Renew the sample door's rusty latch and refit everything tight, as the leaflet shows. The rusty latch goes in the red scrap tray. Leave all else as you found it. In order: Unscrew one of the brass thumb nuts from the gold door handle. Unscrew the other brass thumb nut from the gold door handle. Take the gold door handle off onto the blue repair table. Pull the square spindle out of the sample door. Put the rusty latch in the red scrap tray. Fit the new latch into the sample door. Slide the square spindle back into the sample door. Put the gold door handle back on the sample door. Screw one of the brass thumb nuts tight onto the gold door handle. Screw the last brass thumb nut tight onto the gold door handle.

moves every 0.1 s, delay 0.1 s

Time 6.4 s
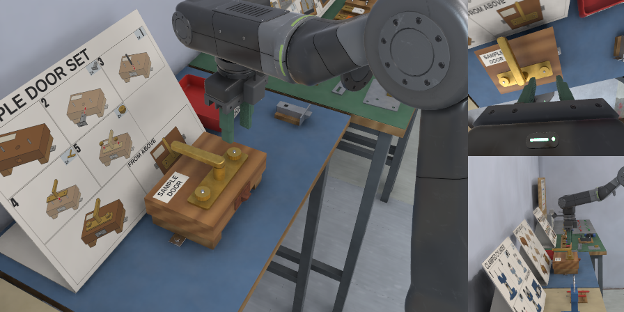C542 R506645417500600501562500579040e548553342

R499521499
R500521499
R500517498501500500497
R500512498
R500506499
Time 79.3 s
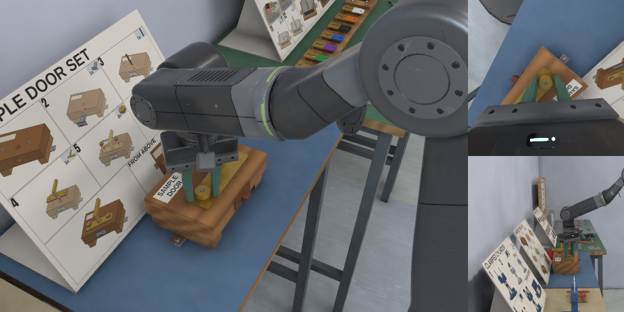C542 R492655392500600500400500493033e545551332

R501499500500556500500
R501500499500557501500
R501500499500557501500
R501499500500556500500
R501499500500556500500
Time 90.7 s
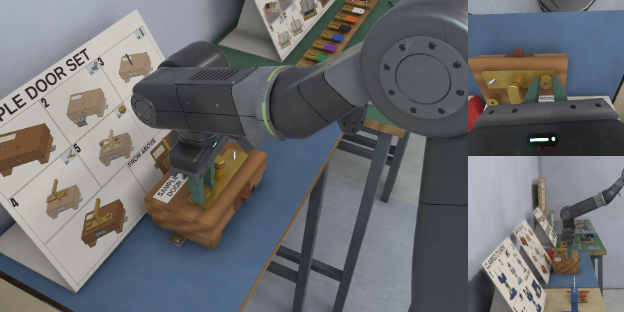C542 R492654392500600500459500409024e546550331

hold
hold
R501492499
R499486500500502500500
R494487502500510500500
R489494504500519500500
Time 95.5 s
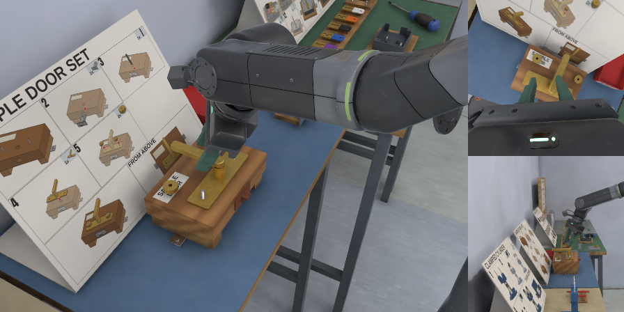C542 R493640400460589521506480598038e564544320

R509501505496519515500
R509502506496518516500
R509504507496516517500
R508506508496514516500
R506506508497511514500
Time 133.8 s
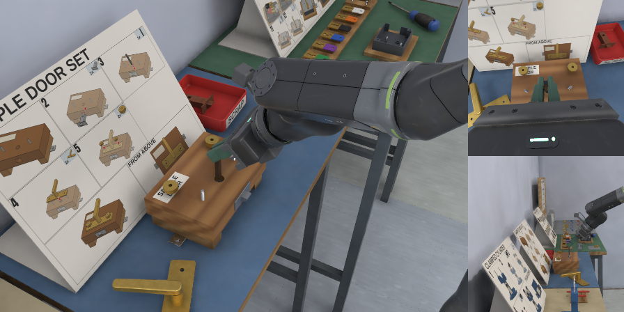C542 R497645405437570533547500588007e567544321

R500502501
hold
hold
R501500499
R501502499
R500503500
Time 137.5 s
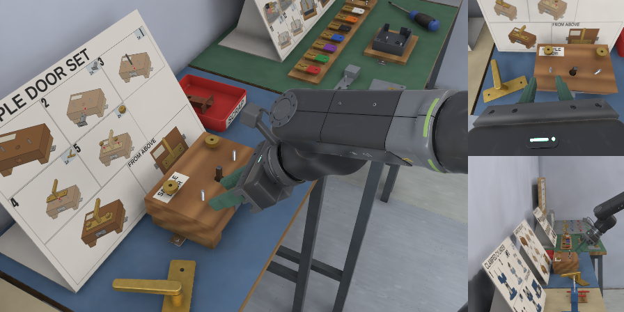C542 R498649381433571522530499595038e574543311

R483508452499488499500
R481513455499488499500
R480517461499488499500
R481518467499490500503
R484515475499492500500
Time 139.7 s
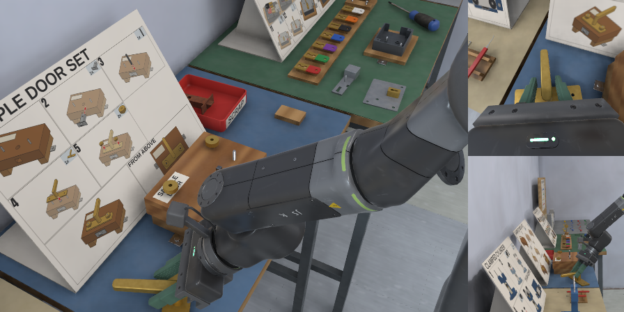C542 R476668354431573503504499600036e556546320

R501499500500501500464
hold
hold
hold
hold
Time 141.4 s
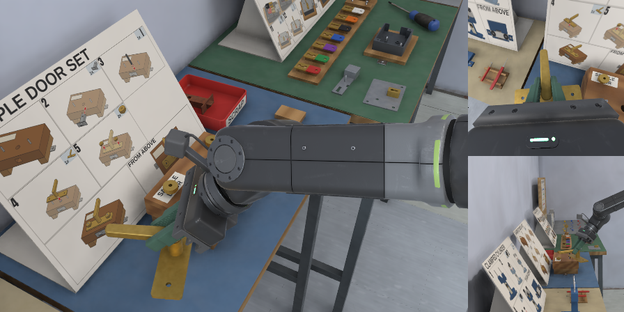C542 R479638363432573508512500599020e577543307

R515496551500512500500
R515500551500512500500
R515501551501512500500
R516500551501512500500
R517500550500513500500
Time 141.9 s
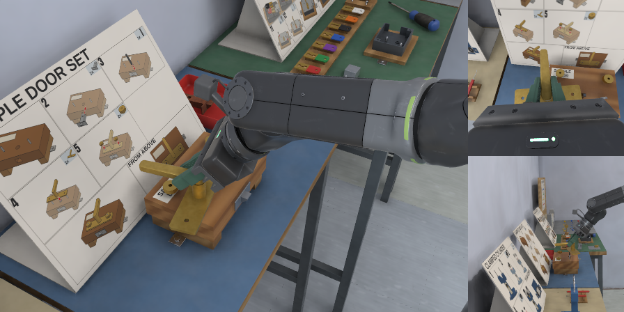C542 R487637390435573522533500595020e571543313

R516500548500512500500
R513502543501510500500
R509509529501507500500
R505513513
R502510503
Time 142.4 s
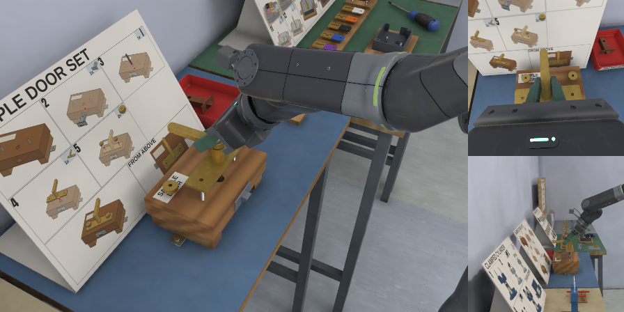C542 R492641408439573532546500589020e565545322

hold
R500500499500501500500
hold
R501499499500500500500
hold
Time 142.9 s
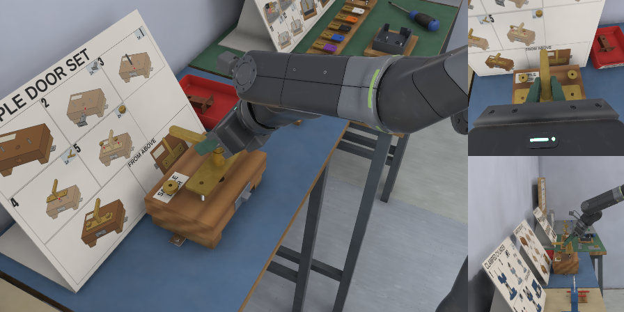C542 R492642408439573533547500588020e565545322

hold
hold
R500502500
R500504500
R501505499
R501504499
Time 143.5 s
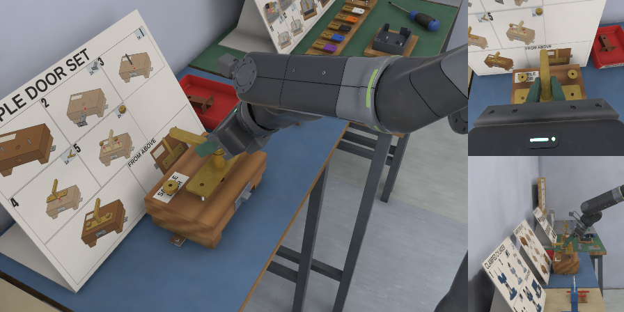C542 R492643408439573532547500588020e564545323

R501504499
R500504500
R501504500
R501504500
R501504499
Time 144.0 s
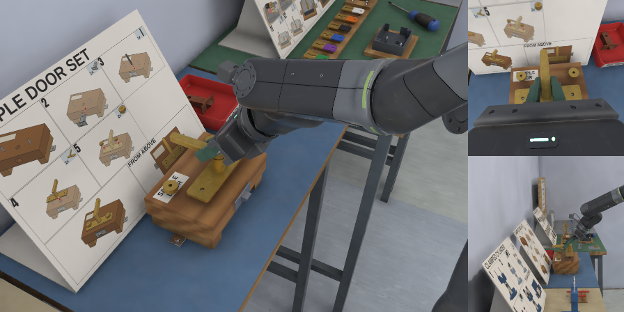C542 R492646408439573532547500588020e563545325

R500504499
R500504499
R501505499
R501505499
R501504500
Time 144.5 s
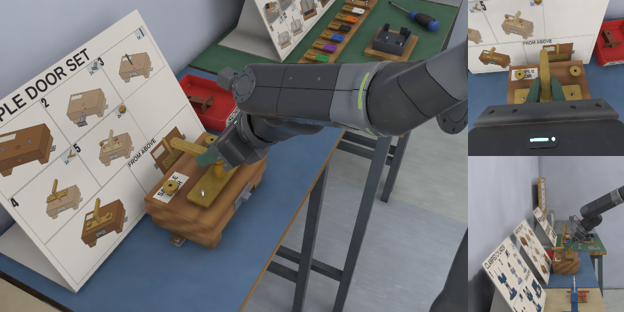C542 R492649408439573532547500588020e562546326

R501504500
R501504500
hold
hold
R501499500
hold
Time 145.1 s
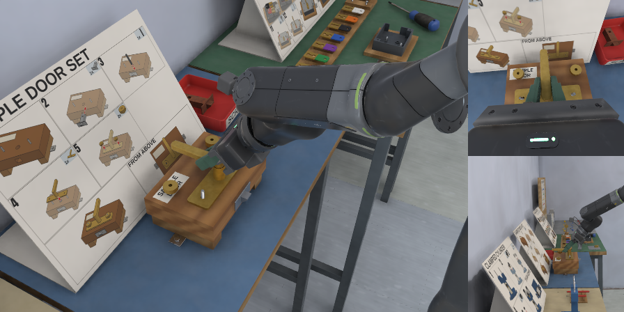C542 R492650408439573532547500588020e561546327

hold
hold
R500500499500500500516
hold
hold
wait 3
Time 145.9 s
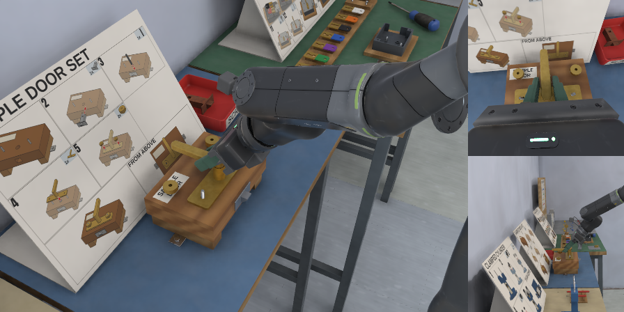C542 R492650408440573532547500588036e561546327

R501499500
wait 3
R502491498506493497500
R504481497511486494500
R504476495516480490500
R502477495519475486500
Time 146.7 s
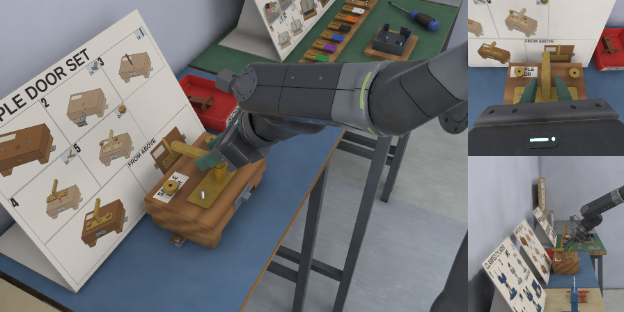C542 R493645408440573532534487593036e565545323

R498483495520471483500
R495491495520468481500
R493497495519467480500
R491499495517466479503
R491501495516465480500
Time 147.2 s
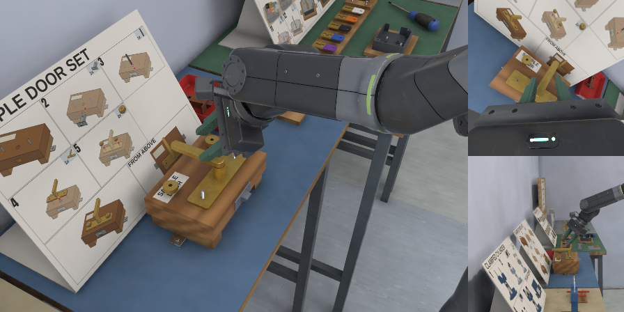C542 R491639405448581528470453583036e564545321

R491501495515465481500
R491501494514464481500
R491501494513463482500
R491501494511462483500
R492501495510461483500
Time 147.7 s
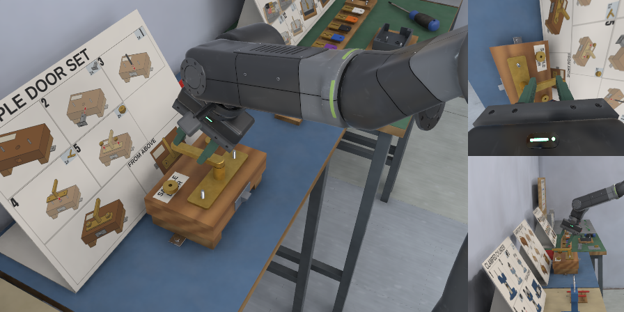C542 R486640402463591520414458529039e558546324

R492500494509461484500
R492500494508460485500
R492500494506460486500
R492501495505459486500
R493502495504459487500
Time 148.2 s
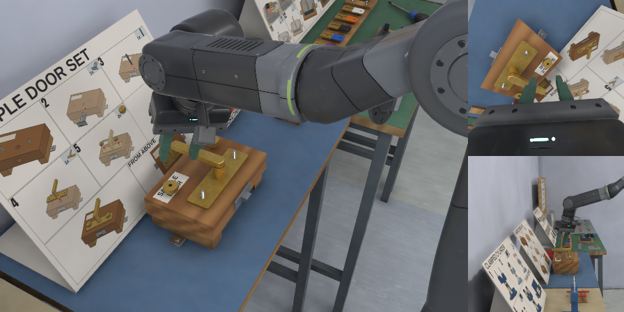C542 R481641399478597512412485456039e550549328

R494503495503458488500
R496505496502458489500
R497507497501458490500
R498509497500458491500
R500511498499458492500
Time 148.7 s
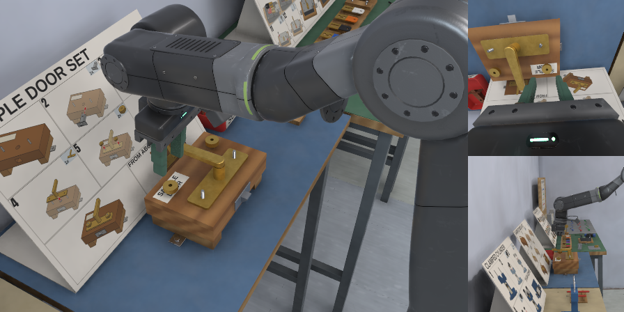C542 R478644397494600504476502403039e542552333

R501511499499461494500
R502510499498467496500
R502506499499480498500
R502502499500493499500
hold
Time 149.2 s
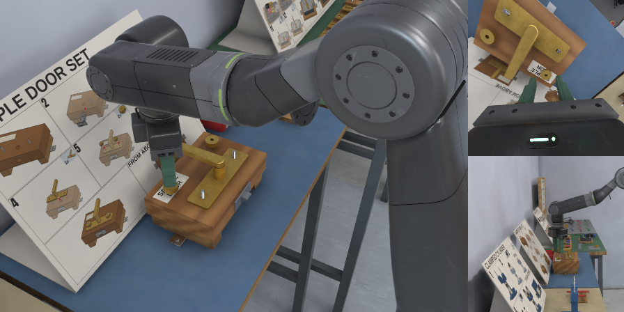C542 R478649397500600500523500403039e538554335

hold
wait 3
R502498500
hold
hold
hold
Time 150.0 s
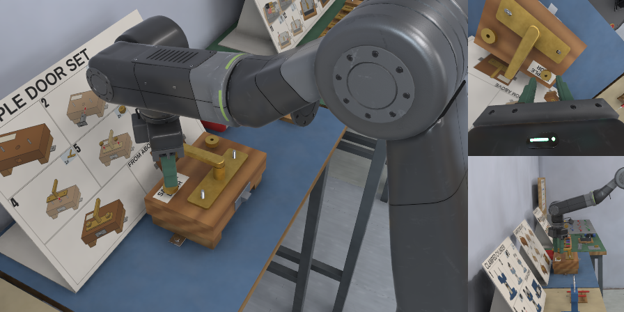C542 R478648397500600500523500403039e538554335

R501505499
R501511499500500500497
R500515499
R500515499
R501513500500500501500
R501510500
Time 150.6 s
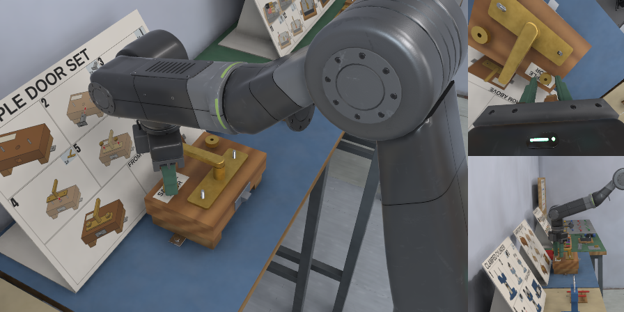C542 R478655397500600500523500403036e535556337

R502506500
R501502499
hold
R501499499500500500464
hold
hold
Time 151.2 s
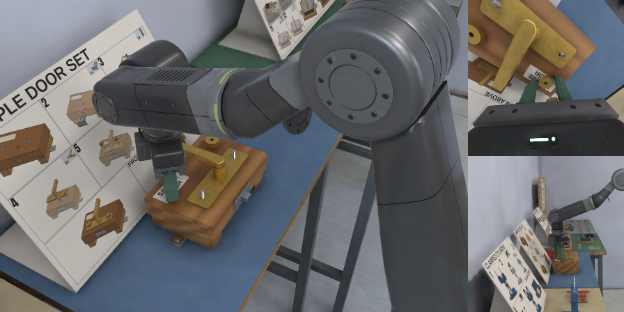C542 R478657397500600500523500403036e535556337

hold
hold
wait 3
R501490500
R503482499
R511478496500501500500
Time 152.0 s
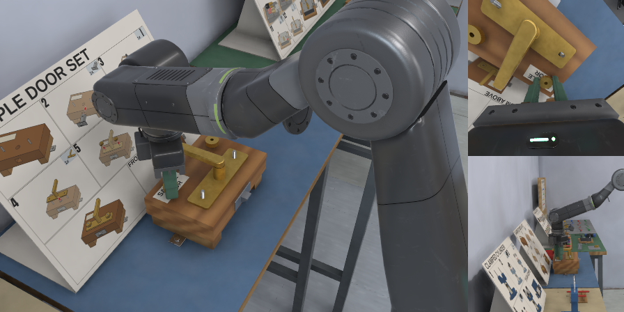C542 R478655397500600500523500403024e536555336

R520479492
R528486490500502500500
R531495489500502500500
R524504491
R514507495500501500500
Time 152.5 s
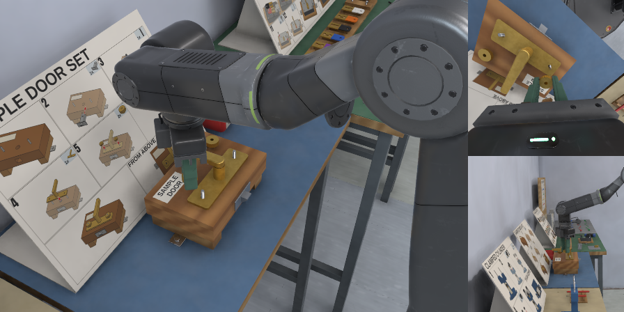C542 R490649393500600500520500402024e547550330

R506506498
hold
hold
hold
R500500500
R500503500
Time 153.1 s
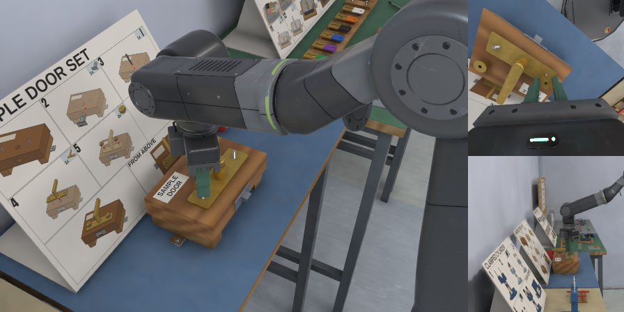C542 R492651392500600500519500402024e547550330

R500504500
R501505499
R501505499
R501506500
R501505500
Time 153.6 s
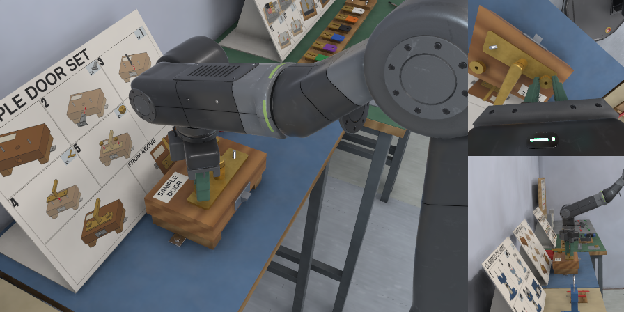C542 R492654392500600500519500402024e546550331

R501505499
R501504499
hold
hold
R500501500500521500500
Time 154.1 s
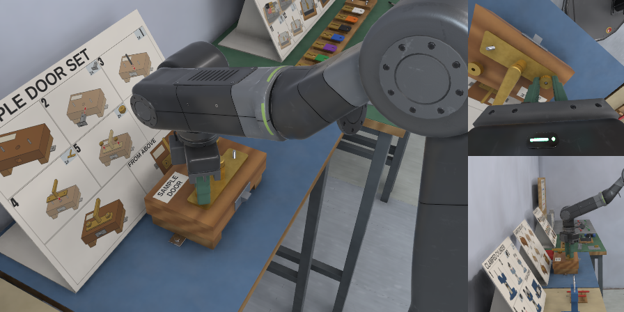C542 R492655392500600500519500402024e545551332

R500501500500542500500
R500501500500550500500
R500501500500551501500
R500501500500552501500
R500501499500552500500
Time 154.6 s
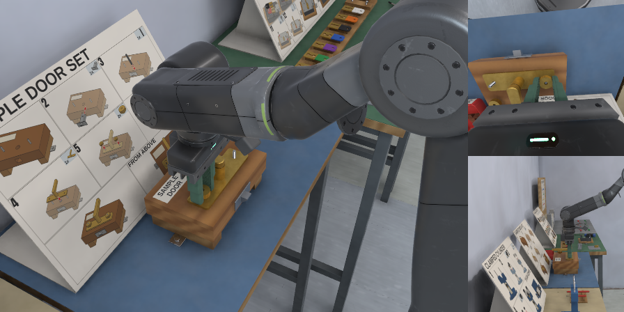C542 R492655392500600500438500421024e545551332

R500500499500551500500
R500500499500551501500
R500500499500551501500
R500500499500551500500
R500500499500551500500
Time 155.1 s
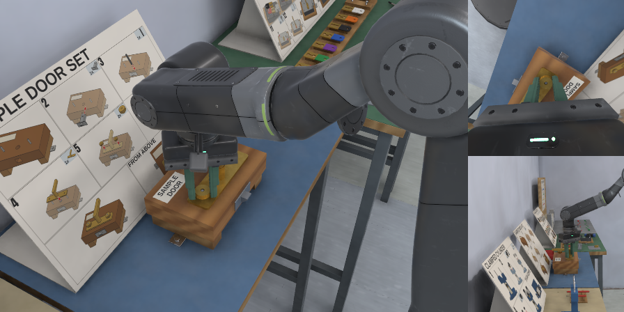C542 R492655392500600500400500503024e545551332

R500500499500552501500
R500500499500552501500
R500500499500551501500
R500500499500551501500
R500500499500551501500
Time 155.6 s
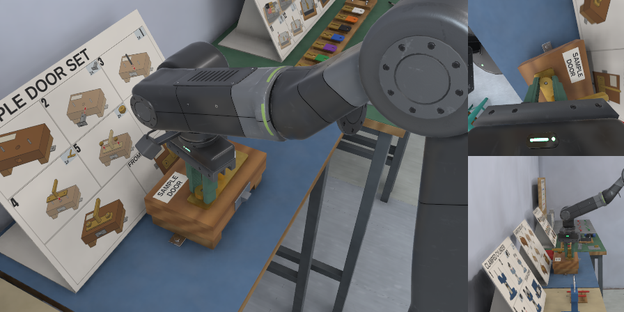C542 R492655392500600500444500583024e545551332

R500500499500551501500
R500500500500551501500
R500500500500551501500
R500500500500548500510
R500500500500530500509
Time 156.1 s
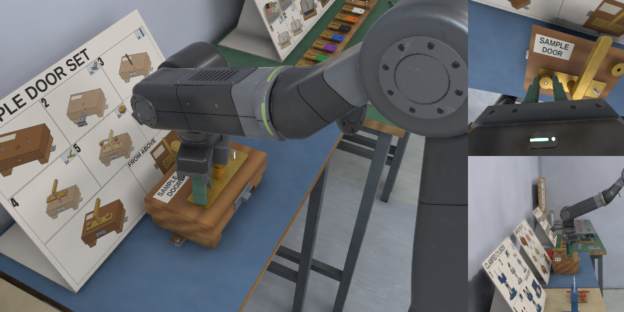C542 R492655392500600500532500595024e545551332

R500500500500511501500
hold
hold
hold
R501499499500496500500
R501499499501477500500
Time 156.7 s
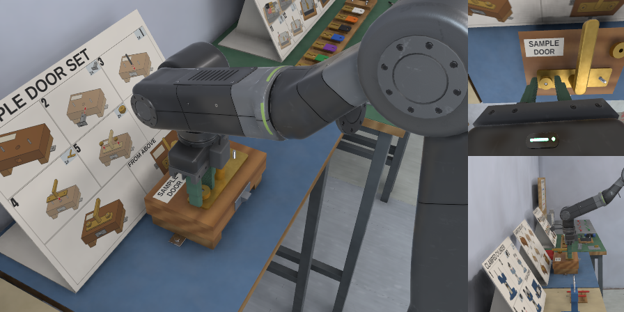C542 R492656392500600500541501591033e545551332

R500499499501456500500
R500499499500446500500
R501500500500444500500
R501500500500443500500
R501499500500443500500
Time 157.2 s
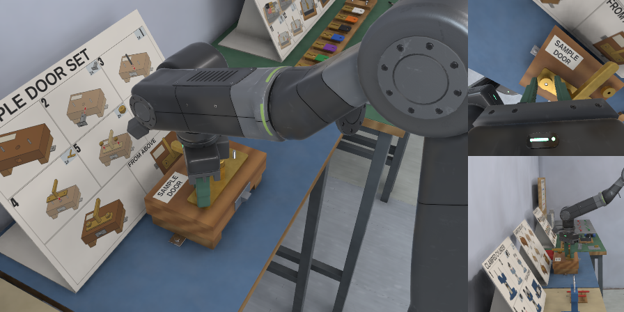C542 R492656392500600500459500591033e545551332

R501499500500444500500
R501499500500444500500
R501499499500444500500
R501500499500444500500
R501500499500444500500
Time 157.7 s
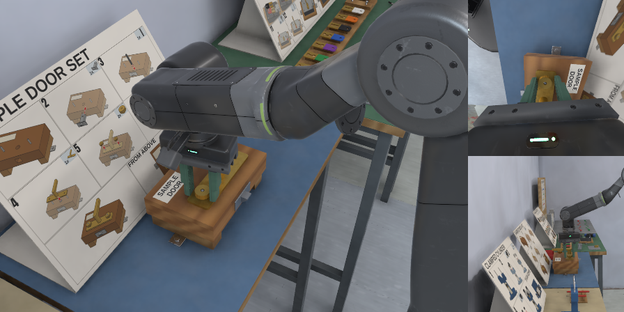C542 R492655392500600500401500510033e545551332

R501499500500444500500
R501499500500443500500
R501499499500443500500
R501500499500444500500
R501499499500444500500
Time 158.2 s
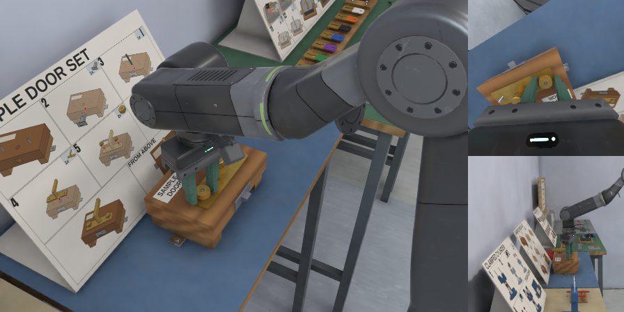C542 R492656392500600500441500419033e545551332

R501499500500444500500
R501499500501444500500
R501500500501444500500
R501499499500443500500
R501499499500443500500
